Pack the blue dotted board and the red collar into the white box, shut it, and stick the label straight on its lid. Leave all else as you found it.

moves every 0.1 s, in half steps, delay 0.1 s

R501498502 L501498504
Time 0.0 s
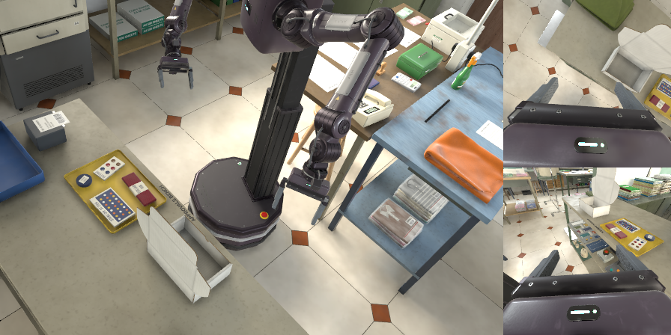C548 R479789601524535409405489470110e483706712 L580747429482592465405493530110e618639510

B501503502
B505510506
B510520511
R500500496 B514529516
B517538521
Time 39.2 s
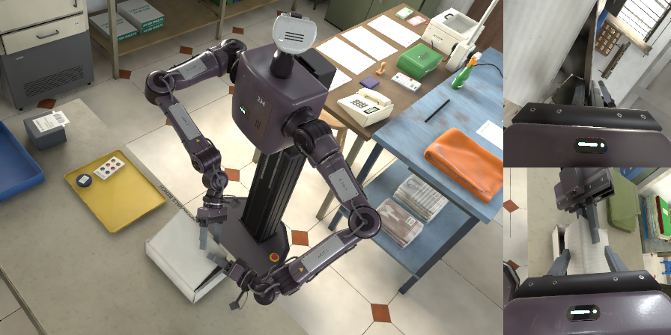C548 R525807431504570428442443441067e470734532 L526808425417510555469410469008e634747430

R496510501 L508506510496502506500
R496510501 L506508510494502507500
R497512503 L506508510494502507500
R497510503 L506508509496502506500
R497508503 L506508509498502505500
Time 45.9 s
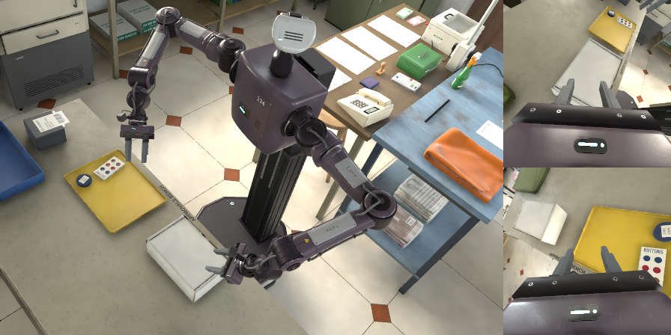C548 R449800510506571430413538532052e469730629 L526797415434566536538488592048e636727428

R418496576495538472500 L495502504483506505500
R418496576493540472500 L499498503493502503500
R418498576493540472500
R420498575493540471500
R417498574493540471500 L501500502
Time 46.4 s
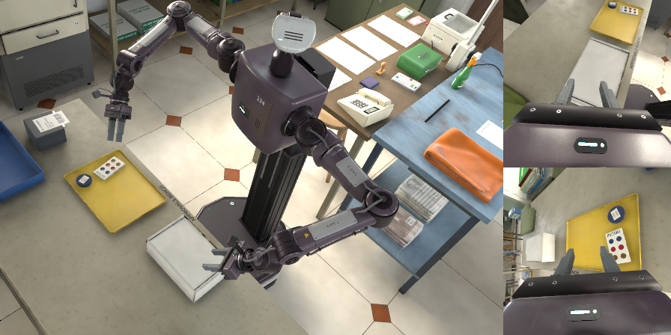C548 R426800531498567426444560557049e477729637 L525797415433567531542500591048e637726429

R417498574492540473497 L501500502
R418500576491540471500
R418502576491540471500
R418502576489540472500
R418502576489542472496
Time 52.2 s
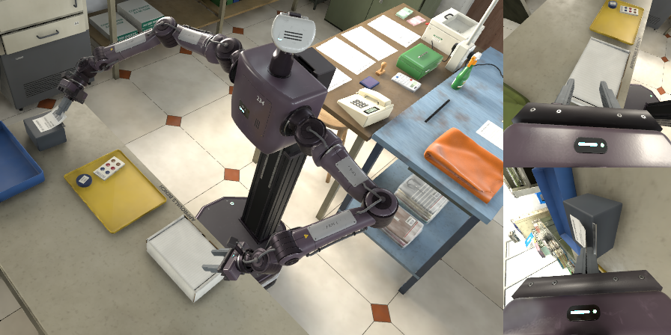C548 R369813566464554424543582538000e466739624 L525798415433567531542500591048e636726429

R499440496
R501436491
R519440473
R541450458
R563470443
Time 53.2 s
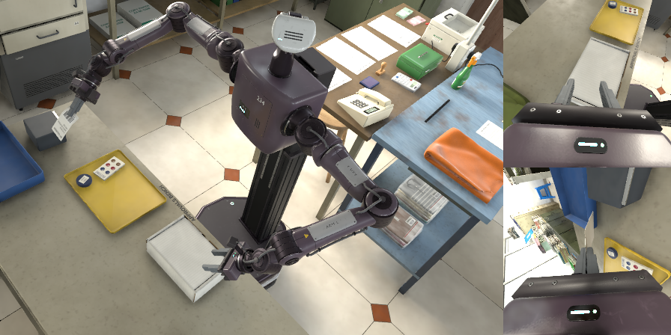C548 R392795542464554424543582538000e476729636 L525798415433567531542500591048e636727429

R582500429
R583500426498498501500
R583500426498496501500
R582498429
R582498429
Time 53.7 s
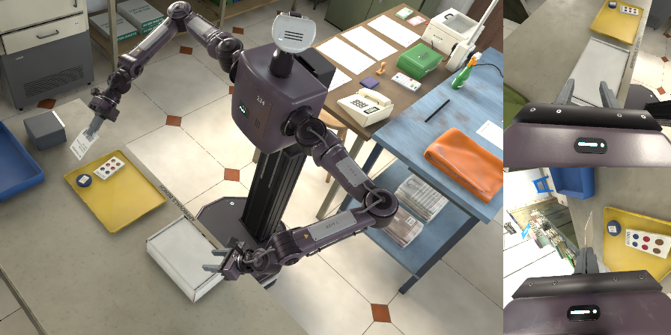C548 R414796522466554423543582538000e475730636 L525798414433567531542500591048e636727429

R583500428e473508474
R583500428500498500500
R582498429
R583502428
R582498429500498500500
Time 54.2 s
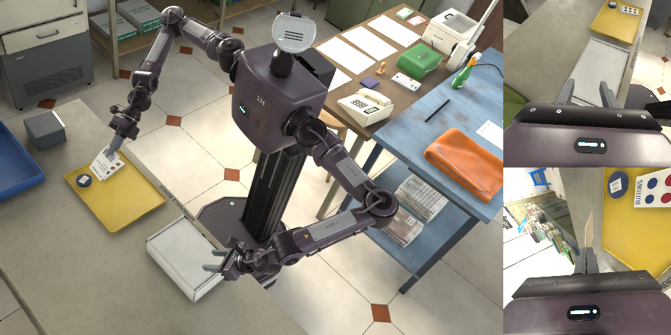C548 R436796502467554422542582539000e467734627 L525798414433567531542500591048e636727429

R582498429 L503498501
R582498429e461526429
R584500430e462524420
R582500429500498500500
R582500429
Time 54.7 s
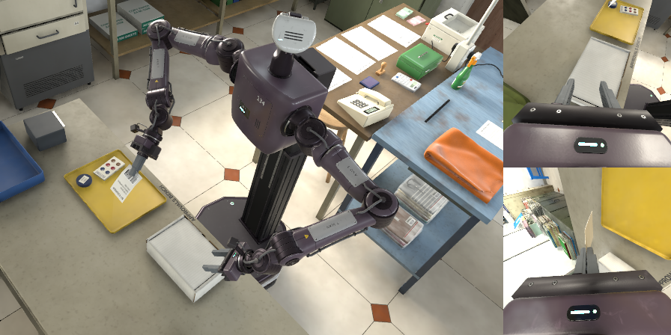C548 R459796482468554422542582539000e458742607 L525798414433567531542500591048e636726429

R582498429
R582500431e487532396
R580500432500498500500e495528395
R582498431
R582498431
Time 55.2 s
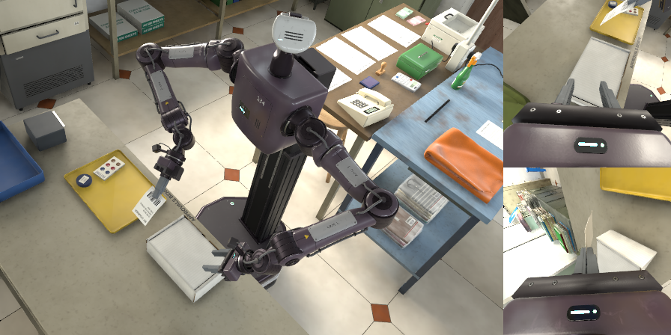C548 R481796462469554422541582540000e456751579 L525798414433567531542500591048e636726429

R580498432
R580500432498498501500
R580500432
R577500435500498500500
R563498447e542516427
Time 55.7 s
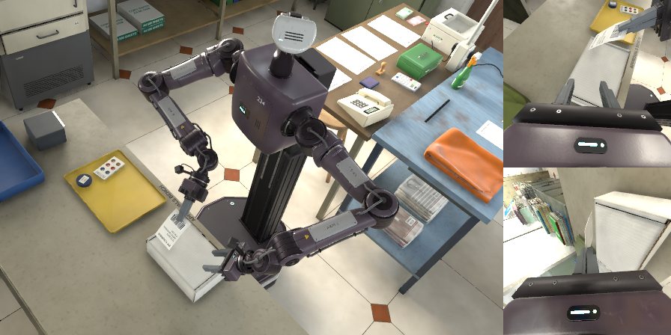C548 R503797442469554421541582540000e466760553 L525798414433567531542500591048e636726429

R547496462e532506446
R527496481
R511498496
hold
R501498502
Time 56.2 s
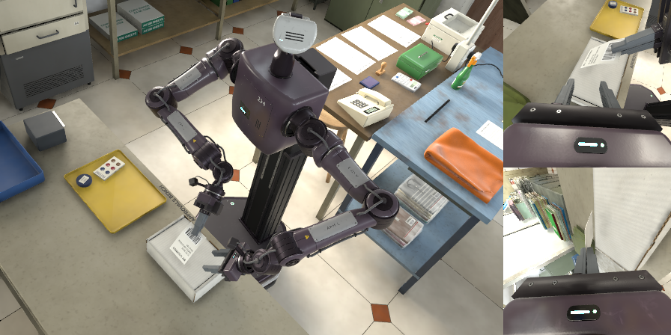C548 R512796434470554421541582541000e470761545 L525798414433567531542500591048e636726429

hold
hold
hold
hold
R500498504
R498498505
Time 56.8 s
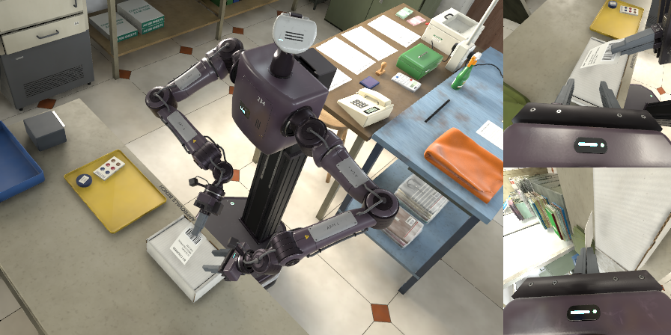C548 R512796434470554421541582541000e470761545 L525798414433567531542500591048e636726429

hold
hold
hold
R500508504 L490502506497504497494
R500518506 L476508510495510493480
R501528508500498500500 L460512514494514490500
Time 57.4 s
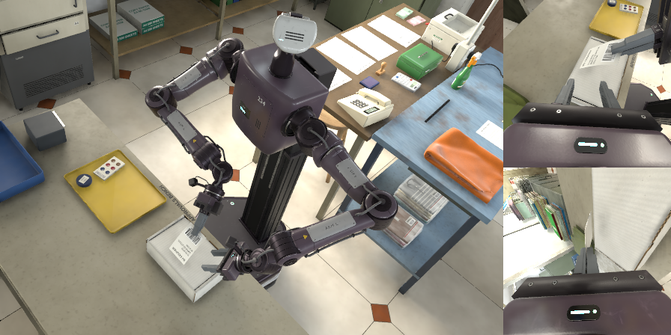C548 R512798435470554421541582541000e470760546 L523799415436569532545500589048e633729427

R504536509 L450516515492518486467
R507538512 L448522521493516488500
R510534513 L451522524494512491488
R510528513500498500500 L460524529495506493500
R511522513 L466522529497502497494
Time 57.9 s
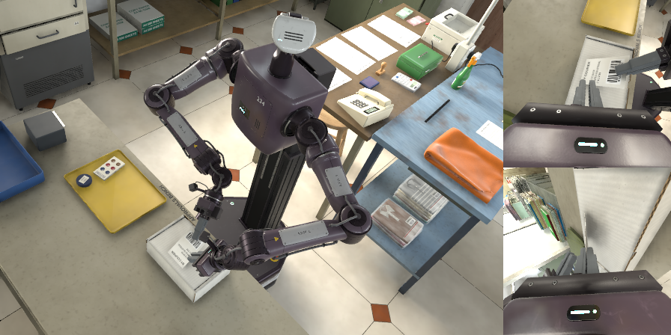C548 R513808437471554421540582541000e469758544 L510805420447577536556500583006e617737420

R509522512 L472526526
R508522510 L473528524
R507522508 L477530522
R506524509 L482530520
R506518509 L487530516
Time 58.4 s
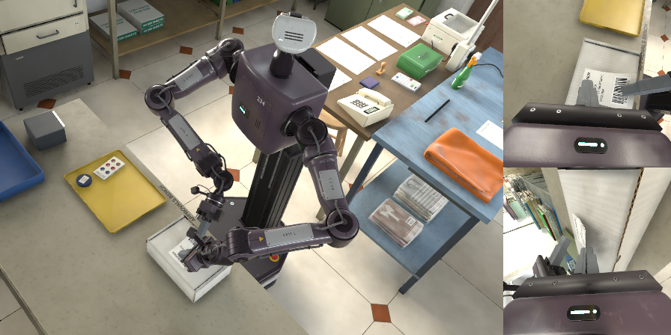C548 R515815439471554421540582542000e470757543 L503813426447577536556500583000e610742419

R505512507 L492528512
L497524508
R501502504 L501520504
L501510502
R501500502500500500514 L501508504500500500500
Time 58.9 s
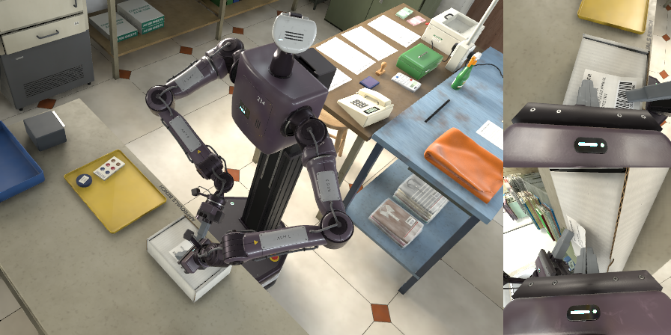C548 R516817440471554421540582541000e470756542 L501818427447577536556500583000e609744419

R501494502
R501490504
R510490513
R521490526500500500517
R522486539502498499500
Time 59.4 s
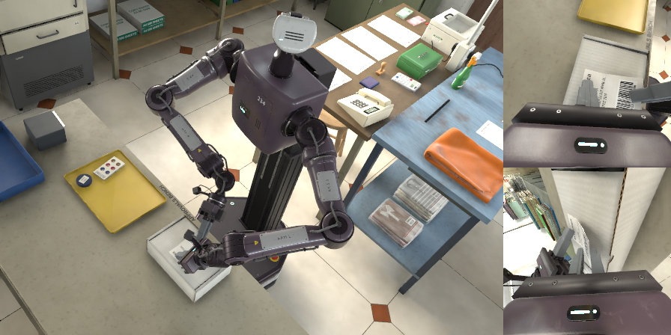C548 R518815442471554421540582541017e470757542 L501818427446576536556500583000e609744419

R515482550503496497513
R489470560508490493500e465508570
R463458564513484490513e460524611
R449454567515480488500e472530625
R446454569516480487514e479516610
